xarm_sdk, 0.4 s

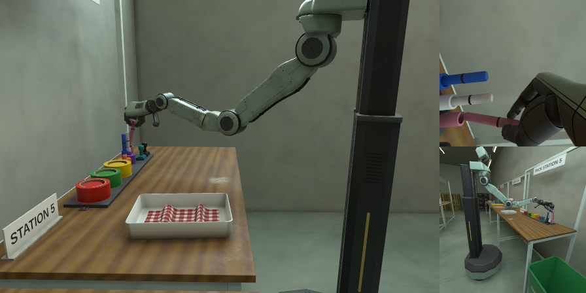R 938 -157 1013, 52 -57 -64, 85 45 29, 4, tips 20 39 148, 22 70 151, 8 54 77, -13 52 68. Base. Camera -5 1141 1246, 34 -91 -22, -94 -35 1
arm.set_servo_cartesian([938.4, -156.9, 1012.9, 155.3, 45.4, 99.6])
arm.set_gripper_position(28)
arm.move_thumb(20.1, 39.3, 148.2)
arm.move_index(21.6, 70.4, 150.6)
arm.move_middle(8.5, 53.9, 76.5)
arm.move_ring(-13.5, 51.9, 68.2)
base.move(0.0, 0.0, 0.0)

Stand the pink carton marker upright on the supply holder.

arm.set_servo_cartesian([937.7, -157.8, 1006.9, 155.3, 45.4, 99.6])
arm.set_gripper_position(0)
arm.move_thumb(21.4, 45.9, 147.1)
arm.move_index(22.5, 63.8, 148.8)
arm.move_middle(8.5, 54.0, 76.7)
arm.move_ring(-13.4, 51.5, 67.6)
base.move(0.1, 0.0, 0.0)
